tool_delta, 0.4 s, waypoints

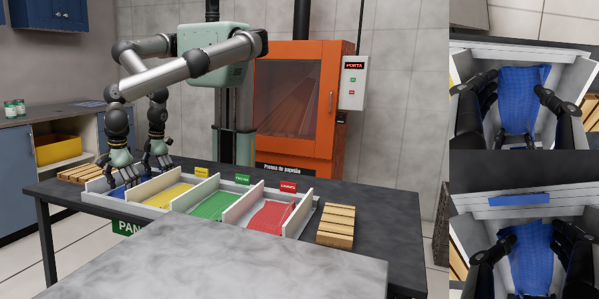R -268 431 1291, -10 99 3, 89 10 -45, 60, tips 0 -21 145, 23 54 146, 0 57 147, -23 54 147. L -351 418 1113, -6 99 11, -89 -11 44, 62, tips 0 26 145, 23 -52 147, 0 -54 147, -23 -55 147. Base. Camera 460, 0 25 97, 100 -1 0

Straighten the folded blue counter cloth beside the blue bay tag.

R500500498495497500501t500500500i500500500m500500500r500500499 L497507470496507501501t500500500i500498500m500500500r500500499 B500500500
